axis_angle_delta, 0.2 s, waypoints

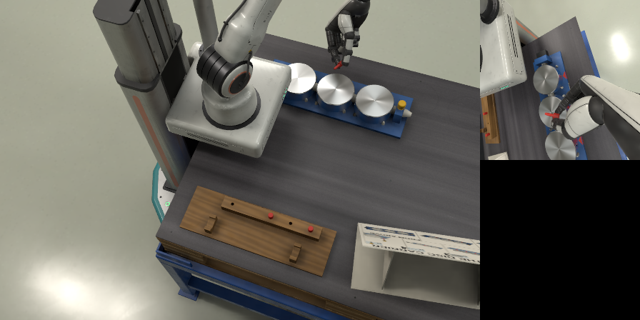R 311 281 278, 32 -86 -40, -60 15 -79, 1, tips 21 50 176, 23 80 178, 10 64 89, -15 61 80, -32 60 72. Base. Camera 505 -752 1748, -23 38 -90, 93 36 -9

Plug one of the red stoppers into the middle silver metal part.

position: 0.0 2.0 -0.3; rotation: 0.42 0.63 0.66 9.3; gripper: 0.0; thumb: 0.2 1.2 -0.4; index: 0.2 -1.2 -0.4; middle: 0.0 0.1 0.0; ring: 0.0 0.0 0.0; little: 0.1 0.0 0.0
base: 0.0 0.0 0.0
